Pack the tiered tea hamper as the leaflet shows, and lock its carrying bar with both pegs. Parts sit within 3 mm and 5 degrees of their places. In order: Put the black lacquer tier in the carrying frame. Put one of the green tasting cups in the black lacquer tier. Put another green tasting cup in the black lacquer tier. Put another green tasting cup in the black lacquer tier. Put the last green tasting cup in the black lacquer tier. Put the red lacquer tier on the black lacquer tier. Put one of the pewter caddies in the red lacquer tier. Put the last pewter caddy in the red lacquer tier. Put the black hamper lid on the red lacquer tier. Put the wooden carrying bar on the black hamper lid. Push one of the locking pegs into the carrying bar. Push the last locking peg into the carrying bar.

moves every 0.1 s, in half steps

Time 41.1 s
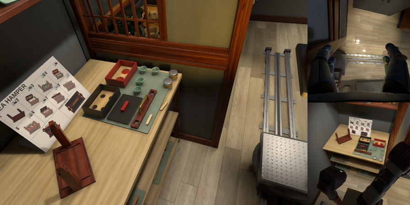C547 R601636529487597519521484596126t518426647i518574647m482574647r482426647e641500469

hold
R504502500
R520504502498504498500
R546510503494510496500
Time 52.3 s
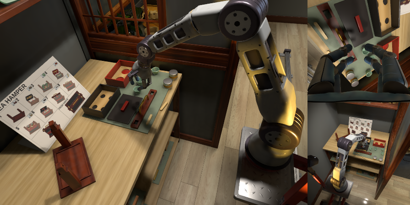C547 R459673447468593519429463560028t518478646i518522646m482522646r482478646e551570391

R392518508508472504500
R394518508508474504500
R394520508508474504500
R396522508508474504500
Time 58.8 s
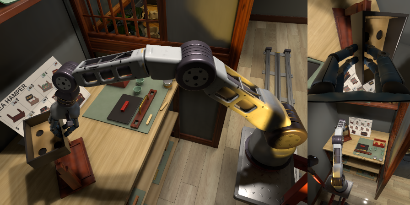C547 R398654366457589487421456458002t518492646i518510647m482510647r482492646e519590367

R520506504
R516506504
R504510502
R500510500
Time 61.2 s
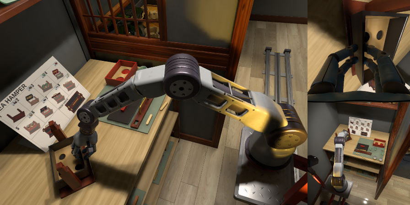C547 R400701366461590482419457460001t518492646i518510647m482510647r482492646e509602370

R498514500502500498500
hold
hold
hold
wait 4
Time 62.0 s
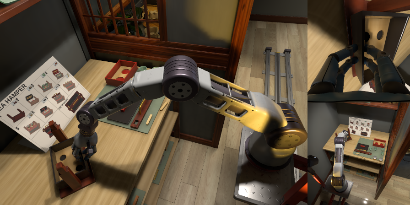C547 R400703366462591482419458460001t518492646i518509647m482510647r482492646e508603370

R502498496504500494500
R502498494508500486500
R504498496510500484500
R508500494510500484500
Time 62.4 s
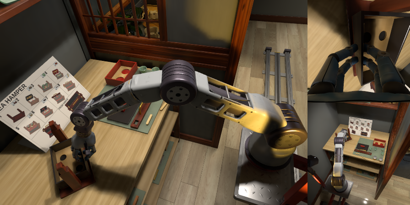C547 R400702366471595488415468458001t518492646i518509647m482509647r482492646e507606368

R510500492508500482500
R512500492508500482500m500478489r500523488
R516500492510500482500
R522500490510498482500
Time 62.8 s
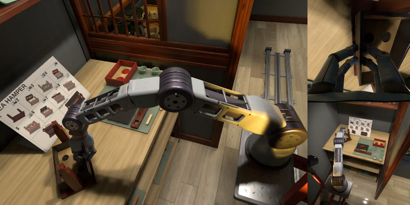C547 R403702364484598494412483456000t518493646i518509647m482508646r482492647e504611365

R532502485508498484500
R544502481506500486500t500513493i500477488r500524486
R554502477
R558502477502498496500
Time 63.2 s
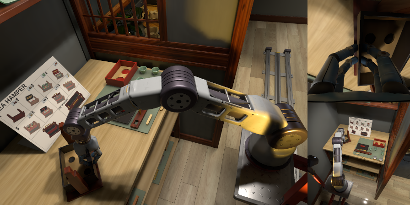C547 R414702360491600497411490456000t519493646i518510647m482508646r482491647e508604362

R560502477
R560502477
R556502479
R550502483
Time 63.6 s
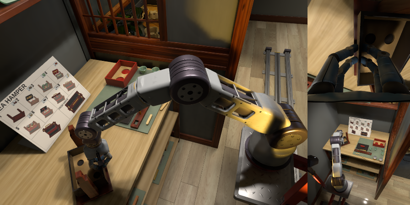C547 R423702356491600497411490456000t519493646i518510647m482508646r482491647e513597360

R532502489
hold
Rm500481490
hold
R504502498502500498500
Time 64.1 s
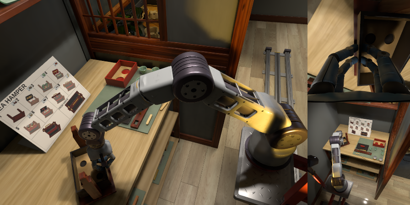C547 R426702355491600497411491455000t519493646i518510647m482508646r482491647e515594359

hold
Rr500525485
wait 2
R504502498500498498500t500506497i500488495m500490496r500514494
R504500498t500499500i500499500m500499500r500500501
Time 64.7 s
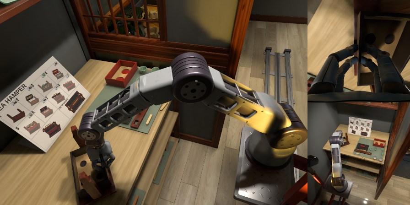C547 R426702355492600498411492456002t519493646i518511647m482508647r482491647e515595359

Ri500501500m500501500r500499500
R504496498
R502482500t500499500i500500499m500500499r500500499
R502466500i500500499m500500499r500499499
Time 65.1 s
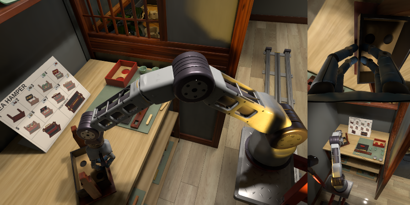C547 R426699355492600498411492455005t519491646i518513647m482510647r482489647e515594359

R502450504t500495500i500503499m500504499r500495499
R504440510t500491500i500507499m500509499r500492499
R511450530t500490500i500508499m500510500r500491500
R517468546i500505501m500507501
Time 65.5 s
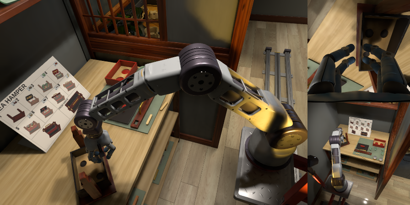C547 R428688361492600498411492455022t519481646i518520646m482519646r482481646e520588362

R517486548i500502501m500503501
R515496536r500499500
R508500520
hold
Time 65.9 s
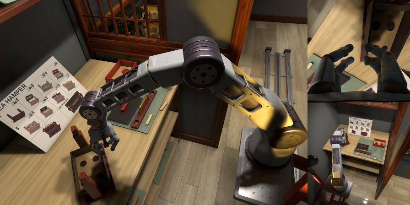C547 R430687366492600498411492455024t519480646i518520647m482520647r482480646e522586364

hold
hold
B499504500
B499516500
B500531500
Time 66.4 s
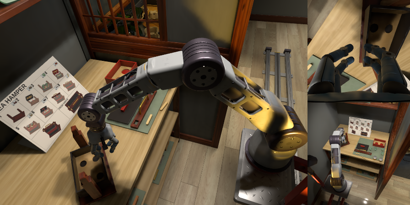C547 R429687362492600498411492455024t519480646i518520647m482520647r482480646e521586362

B500541500
B500540500
B500529500
hold
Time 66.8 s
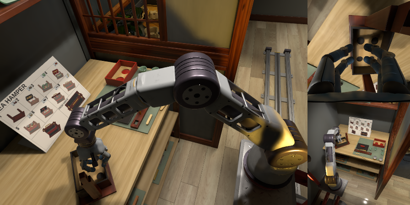C547 R424687347492600498411492455024t519480646i518520647m482520647r482480646e515586347

R500500502
hold
hold
hold
hold
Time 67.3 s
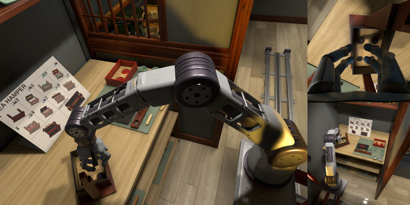C547 R424687349492600498411492455024t519480646i518520647m482520647r482480646e516586347

R509500526500508500500t500497501i500503500m500502500r500497501
R519500556500516502500t500494501i500506500m500506500r500494501
R528500581500522504500t500491500i500509499m500509500r500491500
R532502595500528502500t500491500i500509500m500509500r500491500
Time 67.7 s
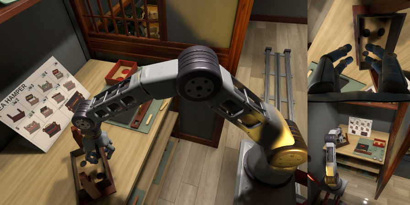C547 R427687359491600499407491465034t519475647i518525647m482525647r482475647e518584352

R536502603502530502500
R536502603502530502500
R536502603502530502500
R536504605502530502500
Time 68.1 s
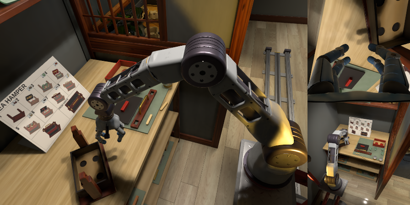C547 R435688382489599502401490487046t519469647i518531647m482531647r482469647e523581361

R536502603502530504500
R534504603502530502500
R534502603502530502500
R536504603502532504500
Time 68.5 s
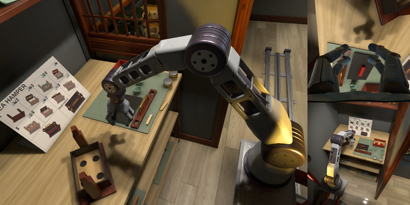C547 R443689404488599505401487509046t519469647i518531647m482531647r482469647e527580370

R536504603502532504500
R536504603500532502500
R536504603500532502500
R536502603502532504500
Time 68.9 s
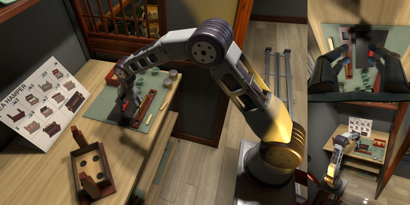C547 R450689427487599508407485533046t519469647i518531647m482531647r482469647e530581380

R534502603502532504500
R534504603502532502500
R534504603502532502500
R536502601502532504500
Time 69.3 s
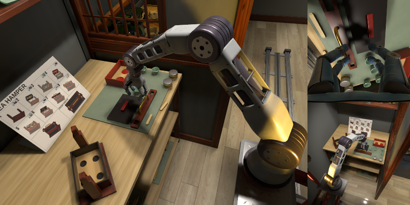C547 R458690450487598512418483554046t519469647i518531647m482531647r482469647e532585390

R536504601502532504500
R534504603502532504500
R534504603502532502500
R536502603502530502500
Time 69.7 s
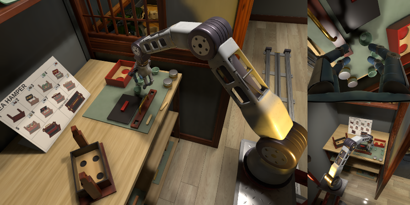C547 R466691472488598516434480572046t519469647i518531647m482531647r482469647e534591401

R536504603502530504500
R536504603502530504500
R534504603502530504500
R534504601502530502500
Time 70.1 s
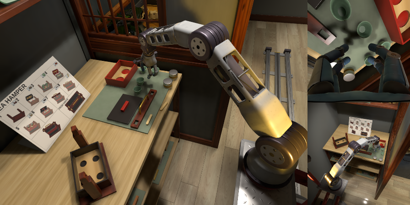C547 R474692498490598519455478587046t519469647i518531647m482531647r482469647e536604416

R534506599502528502500
R530510591502526504500
R521522566502518502500
R511532536500510500500
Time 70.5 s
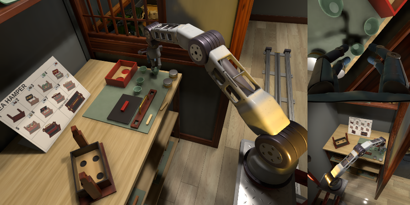C547 R480694514492597521469477592046t519469647i518531647m482531647r482469647e537614424

R504522514
R502508504
hold
hold
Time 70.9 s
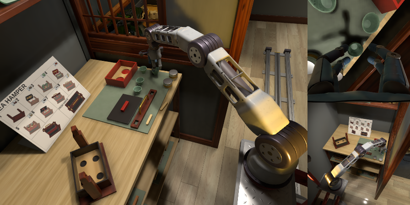C547 R480697516492597521471478593046t519469647i518531647m482531647r482469647e537617425

hold
hold
hold
R504518500502500502500
R506534500
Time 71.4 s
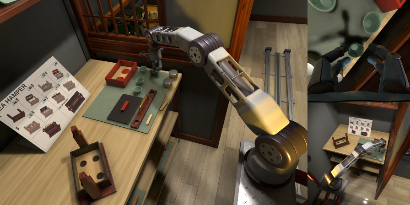C547 R481700516492597522471476593046t519469647i518531647m482531647r482469647e537617425

R506538500502500500500
R502534500
R500522500
hold
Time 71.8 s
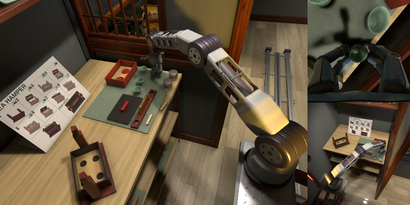C547 R481706516492597523471476593046t519469647i518531647m482531647r482469647e537618426

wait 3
Rt500504500i500496500m500496500r500504500
Rt500505500i500494500m500495500r500506500
Rt500505500m500495500
Rt500505500i500494500m500495500r500506500
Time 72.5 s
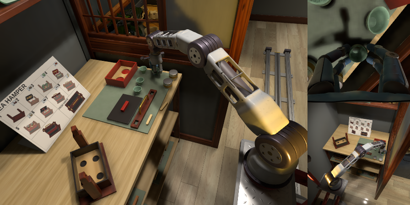C547 R481706516492597523471476593037t519473647i518526647m482527647r482474647e537618426

Rt500505500i500494500m500495500r500506500
Rt500505500i500494500m500495500r500506500
Rt500502499i500496499m500497499r500503499
Rt500504499i500493498m500494498r500506498
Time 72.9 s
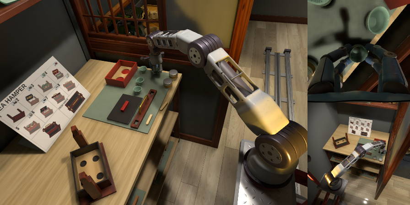C547 R481706516492597523471476593032t519476647i518524648m482524647r482477647e537618426

hold
Rt500504499i500494498m500495499
R500484498
R498458496
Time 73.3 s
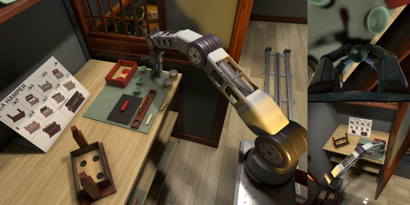C547 R481705516492597523471476593031t519476647i518523647m482524647r482477647e537617425

R489446474
R475454439
R462468413
R458482403498498500500
